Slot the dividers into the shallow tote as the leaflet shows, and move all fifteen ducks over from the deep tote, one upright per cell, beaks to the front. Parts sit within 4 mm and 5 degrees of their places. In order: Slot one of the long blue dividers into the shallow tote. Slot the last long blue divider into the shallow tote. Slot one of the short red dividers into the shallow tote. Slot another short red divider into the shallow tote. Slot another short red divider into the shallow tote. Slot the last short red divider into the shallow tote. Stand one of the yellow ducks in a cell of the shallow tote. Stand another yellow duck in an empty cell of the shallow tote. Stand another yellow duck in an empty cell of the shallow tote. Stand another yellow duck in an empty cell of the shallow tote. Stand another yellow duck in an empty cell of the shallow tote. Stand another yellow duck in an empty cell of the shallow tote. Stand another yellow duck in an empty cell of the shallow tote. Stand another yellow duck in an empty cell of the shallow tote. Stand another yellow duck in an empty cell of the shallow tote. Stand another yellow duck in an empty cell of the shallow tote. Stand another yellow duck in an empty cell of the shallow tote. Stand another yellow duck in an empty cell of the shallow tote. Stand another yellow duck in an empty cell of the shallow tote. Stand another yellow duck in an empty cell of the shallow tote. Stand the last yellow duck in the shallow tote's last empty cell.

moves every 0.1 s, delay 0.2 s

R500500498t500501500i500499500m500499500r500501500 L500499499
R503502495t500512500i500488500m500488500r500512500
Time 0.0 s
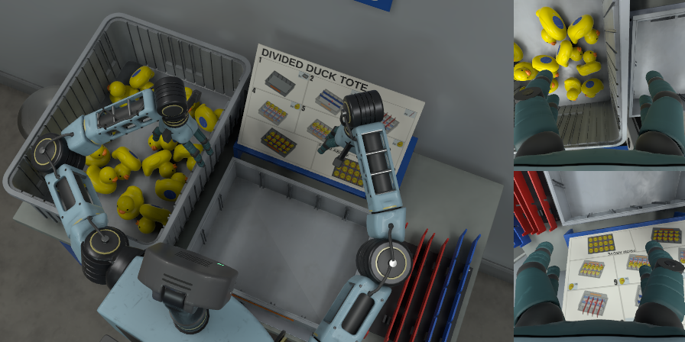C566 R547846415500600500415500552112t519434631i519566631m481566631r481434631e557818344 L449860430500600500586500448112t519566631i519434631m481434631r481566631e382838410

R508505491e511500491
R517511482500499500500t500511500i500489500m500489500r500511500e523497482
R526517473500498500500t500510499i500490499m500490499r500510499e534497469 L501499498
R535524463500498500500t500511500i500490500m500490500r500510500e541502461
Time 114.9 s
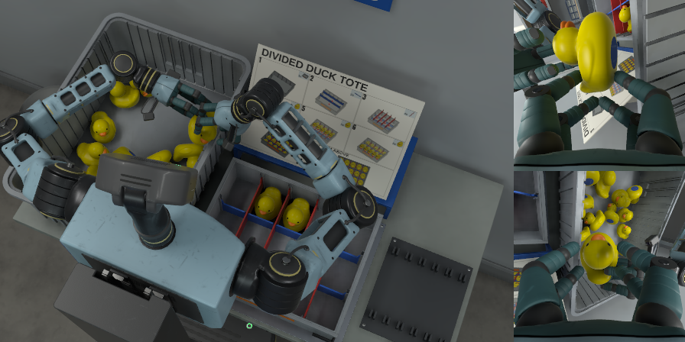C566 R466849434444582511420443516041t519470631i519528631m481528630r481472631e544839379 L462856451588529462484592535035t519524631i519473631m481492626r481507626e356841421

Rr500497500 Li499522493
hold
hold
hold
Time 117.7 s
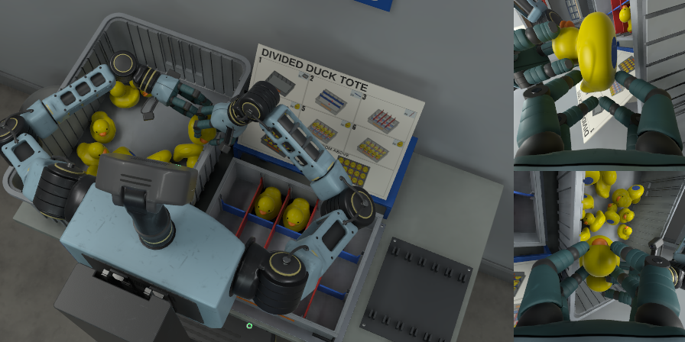C566 R465851434444582511420443516025t519480630i519521631m481521631r481479631e544840378 L462856451588529462484592535041t518528631i519471631m481490626r481509626e356840421

R534508484496501495500 L463491515488488512500i500501500m500487503r500514503
R544513478493501492500 L453497522479478520500i500503500m500492502
R552517473491501490500 L449507530470468526500r500504501
R557520471489502489500 L449519536465460527500r500503500
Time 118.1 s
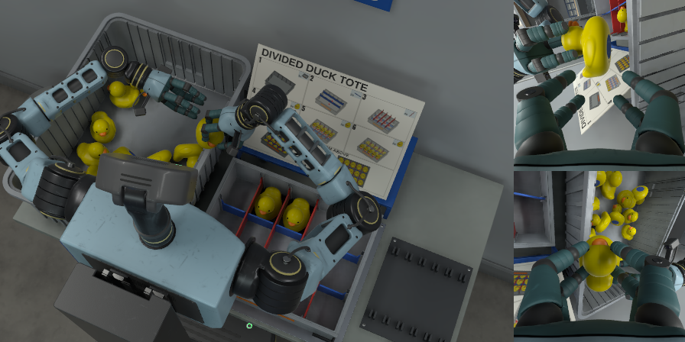C566 R473853430447584509418446519025t519480630i519521631m481521631r481479631e550840373 L453854455588534467474593526055t518535631i519464631m481469630r481531631e348833419

R559523470489502488500 L450528540463454526500r500502500
R559523470489502488500 L450532541464450523500m500499500
R559523469489502487500 L450533542466446520500
R559523469489502487500 L450532541469444516500
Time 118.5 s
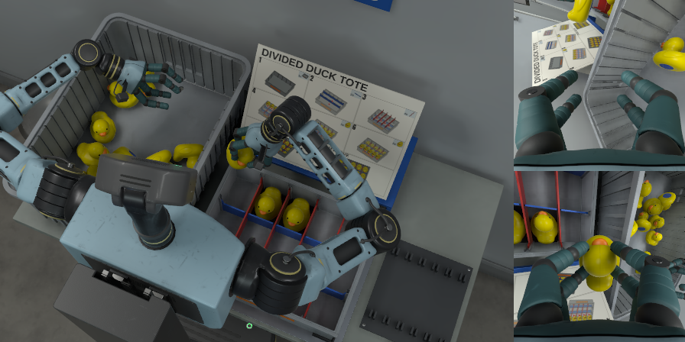C566 R492861420457590500413459527025t519480630i519521631m481521631r481479631e559839361 L435861469583554490446578469053t518535631i519465631m481466631r481534631e341821415

R559524469490502486500 L452532540472443511500
R559524469490502486500 L455531539476443507500
R559524469490503486500 L458530537480444504500
R556523470491503486500 L467529534484449501500
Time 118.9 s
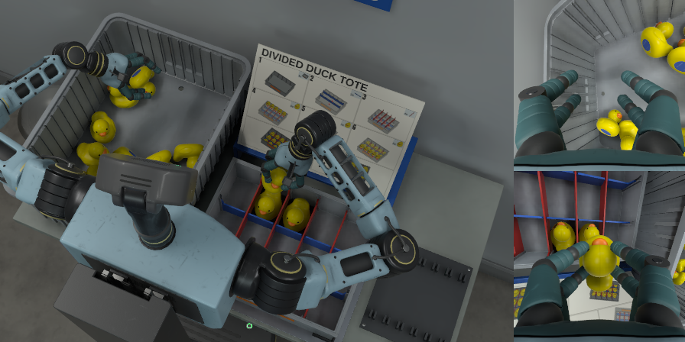C566 R512869409471595490409475533025t519480630i519521631m481521631r481479631e566835349 L418873485568571518473547416053t518535631i519466631m481466631r481534631e339817413

R551524473492502487500 L478530530488454499500
R542522478493502489500 L491528524492464499500e510517511
R530520484495501492500 L500525518495476499500
R518514490497501495500 L504518512498487500500
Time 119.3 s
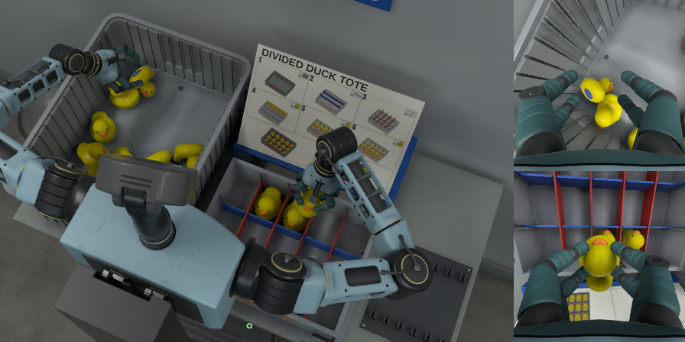C566 R532878397486597479408494538025t519480630i519521631m481521631r481479631e570832339 L407885499548578540531527409053t518535631i519466631m481466631r481534631e341821415

R508508495 L504511506
R502503497499500498500
hold
L501499499501500500500
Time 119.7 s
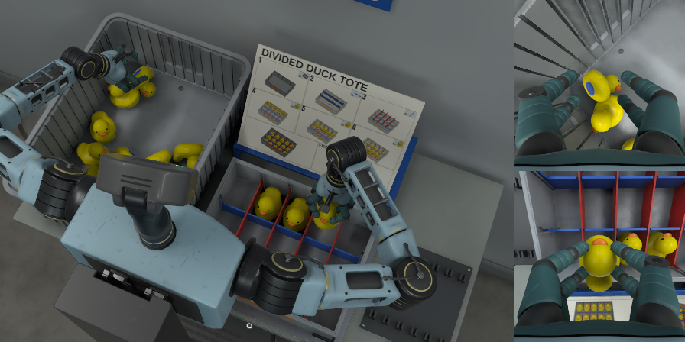C566 R537882395489597477408499539025t519480630i519521631m481521631r481479631e570832336 L408890502543579543542525413053t518535631i519466631m481466631r481534631e344825417

hold
hold
hold
hold
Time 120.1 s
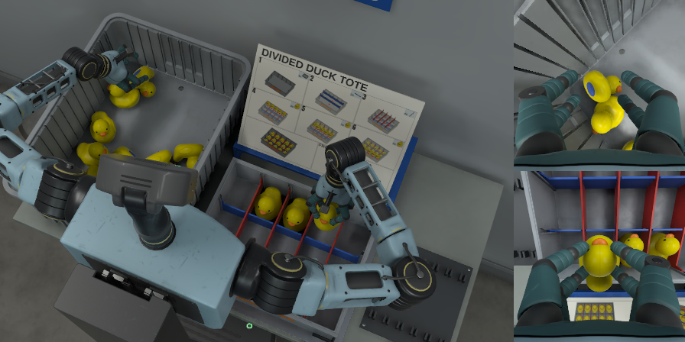C566 R537882395490597476408500539025t519480630i519521631m481521631r481479631e570832337 L408890502543579544542526413053t518535631i519466631m481466631r481534631e344825417

hold
R499500500 L499499499
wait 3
L502499500501504504500t500496500i500504500m500504500r500496500
L504498500503509510500t500496499i500506499m500506499r500494499
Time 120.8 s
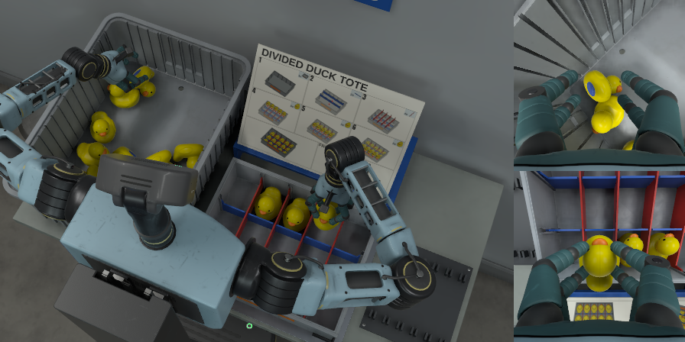C566 R536882395490597476408500539025t519480630i519521631m481521631r481479631e570832337 L408890502543579544541526413053t518535631i519466631m481466631r481534631e344824417

Rt499511497i501481493 L507497501505518519500t500496500i500504500m500504500r500496500
L509496502507526527500t500495499i500507499m500507499r500493499
L512495503507534534500t500499500i500500501m500500501r500500501
L513495503506540538500i500499500m500499500r500501500
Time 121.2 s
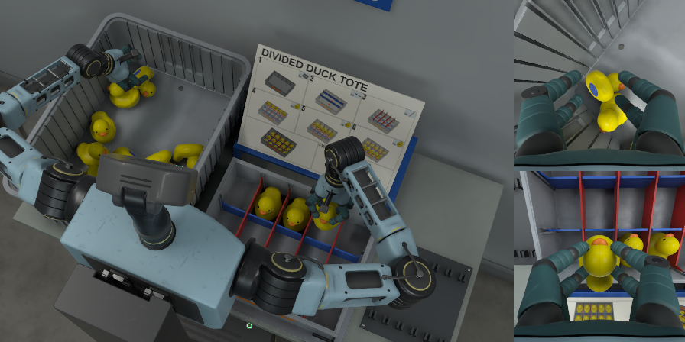C566 R536882395490597476408500539026t519480631i519521631m481521631r481479631e570832337 L410889503534585541513539409041t518529631i519472631m481472631r481528631e346826419

L514494504504544539500
L515494504501546539500
L515494504498547538500
L515494503495547537500e540498530
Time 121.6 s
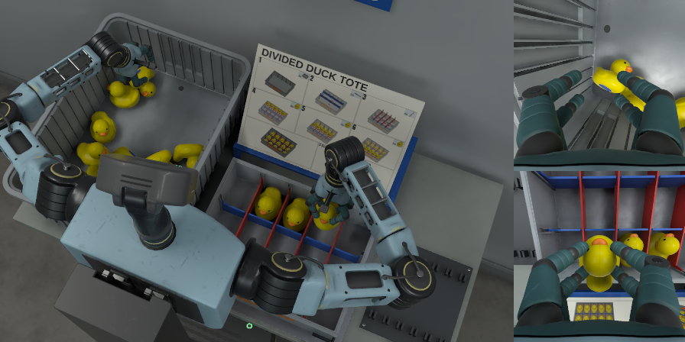C566 R537882395490597476408500539026t519480631i519521631m481521631r481479631e570832337 L414888504515593535456538419044t518530631i519470631m481470631r481530631e356830427

L515494503491548536500
L515495503488549535500
L514496503484549533500
R500499499 L512498503481548531500
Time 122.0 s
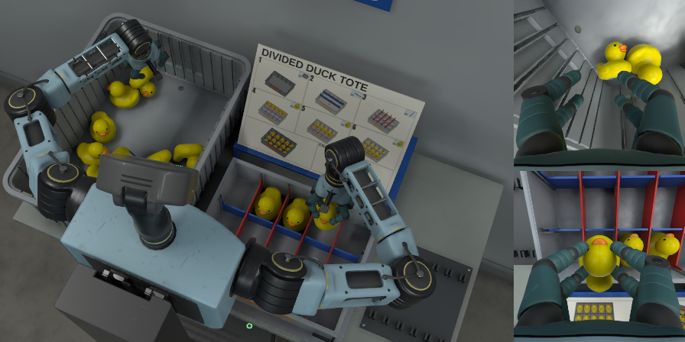C566 R537882395490597476408500539026t519480631i519521631m481521631r481479631e570832337 L419887505488596525406497465044t518530631i519470631m481470631r481530631e370829436

L507501503478548529500
L503505502475547527500
L498508501475542524500
L496510500477536520500
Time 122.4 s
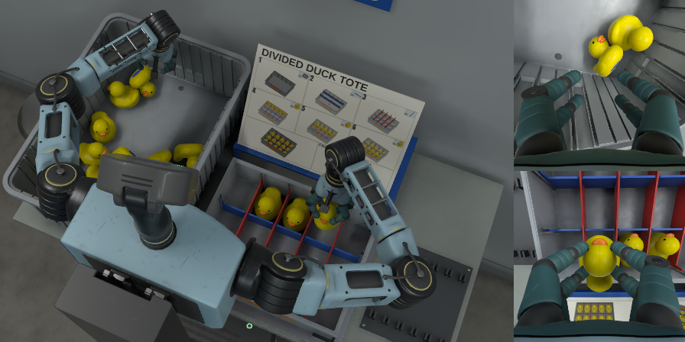C566 R537882395490597476408500539026t519480631i519521631m481521631r481479631e570832337 L421887506468593515408465518044t518530631i519470631m481470631r481530631e387827442

L493514500484524513500
L491516500491513507500
L493512499
L496506499499502501500
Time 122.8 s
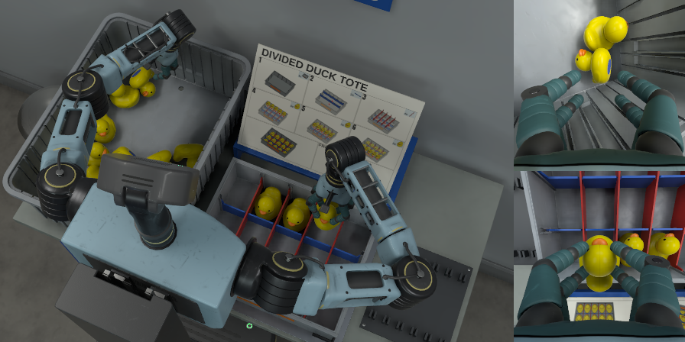C566 R537882395490597476408500539026t519480631i519521631m481521631r481479631e570832337 L419892507454588509428457554044t518530631i519470631m481470631r481530631e398827443

hold
L499500499
hold
hold
